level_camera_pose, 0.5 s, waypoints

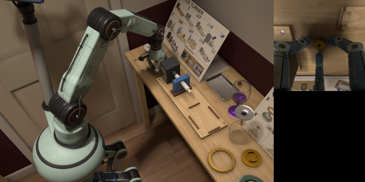R -23 1077 1080, -1 100 0, 6 0 100, 38, tips 0 -27 146, 23 14 146, -24 14 147. Base. Camera 1101, -10 75 65, 99 13 0
R494769520499600500506500600038t500500500i500500500m500500500 B500500500

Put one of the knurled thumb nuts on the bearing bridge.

R494771520499600500506500600033t500504500i497498500m504497500
